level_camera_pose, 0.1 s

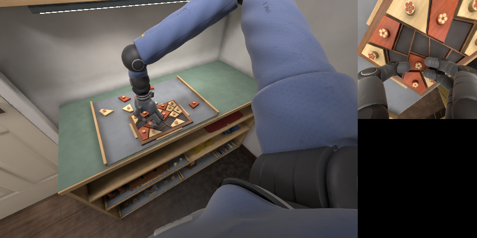R -159 563 500, 0 100 0, 93 0 -36, 29, tips 0 -26 159, 15 25 160, -15 25 160. Base. Camera 1434, 0 73 69, 100 0 0
R460641375500600500593500464029t500500500i500500500m500500500 B500500500

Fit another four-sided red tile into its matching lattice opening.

R460638376500600500593500464029t500500501
